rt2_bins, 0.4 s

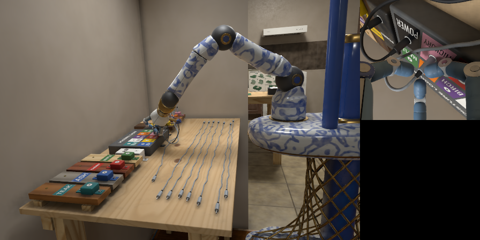R 686 9 74, 54 -52 -66, 37 85 -37, 17, tips 0 -18 133, 13 8 131, -14 8 132. Base. Camera 244 1155 395, 25 -94 -23, -97 -24 -6

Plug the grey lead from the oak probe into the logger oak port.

0 127 129 131 128 128 128 214 128 129 128 128 128 128 128 128 128 128 128 128
